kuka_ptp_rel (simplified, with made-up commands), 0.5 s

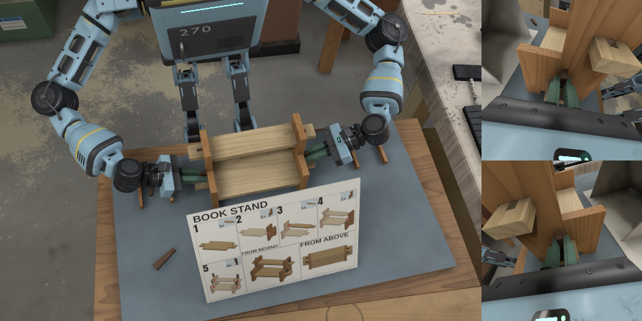R joints 72 46 -66 90 129 -52 -78, 504 -110 112, 0 92 -40, 100 0 1, 9. L joints 72 54 -66 85 137 -60 -88, 503 196 110, 1 -92 -40, -100 0 -1, 9. Torso joints 458. Base. Camera 1063 -108 1227, -46 9 -88, 20 98 0

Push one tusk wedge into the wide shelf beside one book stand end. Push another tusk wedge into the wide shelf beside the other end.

R: PTP_REL {A1 0.77, A2 0.69, A3 -1.27, A4 0.69, A5 1.27, A6 1.07, A7 -0.21}
R: GRIP(24.0)
L: PTP_REL {A1 0.02, A2 0.34, A3 0.21, A4 0.66, A5 -0.02, A6 -0.08, A7 0.60}
L: GRIP(24.0)
SET_torso({t1 1.5})
